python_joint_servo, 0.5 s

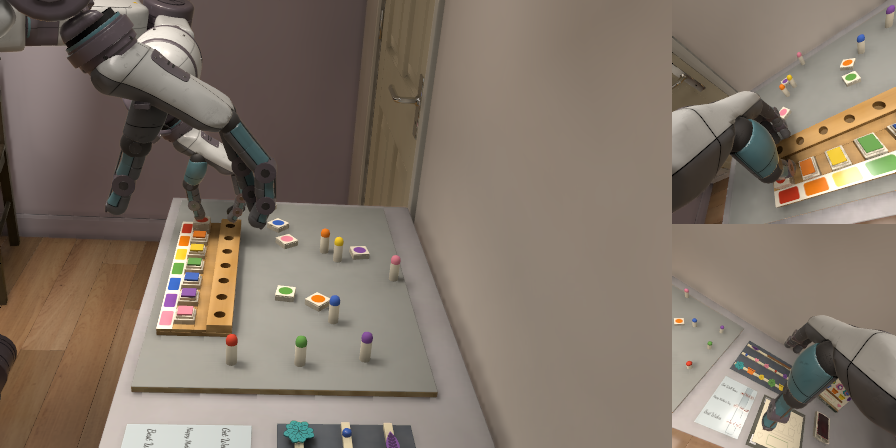R joints 42 94 14 108 90 -77 19, 615 -559 390, 0 0 -100, 100 0 0, 119, tips 21 -14 152, 30 130 154, 6 130 155. L joints 115 43 -96 133 43 -91 98, 603 64 83, 0 1 -100, -99 -11 0, 41, tips 21 -27 153, 34 -89 154, 9 -89 154. Torso joints 386. Base. Camera 691 -1271 722, 10 89 -44, 99 -7 8
right.servo_j([0.732, 1.639, 0.245, 1.881, 1.565, -1.351, 0.332])
right.gripper.move(0.119)
right.move_thumb(0.021, -0.014, 0.152)
right.move_index(0.030, 0.130, 0.154)
right.move_middle(0.006, 0.130, 0.155)
left.servo_j([2.006, 0.745, -1.676, 2.315, 0.756, -1.587, 1.705])
left.gripper.move(0.041)
left.move_thumb(0.021, -0.027, 0.153)
left.move_index(0.034, -0.089, 0.154)
left.move_middle(0.009, -0.089, 0.154)
torso.move(0.386)
base.move(0.000, 0.000, 0.000)

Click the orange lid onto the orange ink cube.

right.servo_j([0.733, 1.637, 0.244, 1.880, 1.565, -1.351, 0.331])
left.servo_j([1.984, 0.432, -1.638, 1.970, 0.821, -1.757, 1.922])
left.move_index(0.033, -0.089, 0.154)
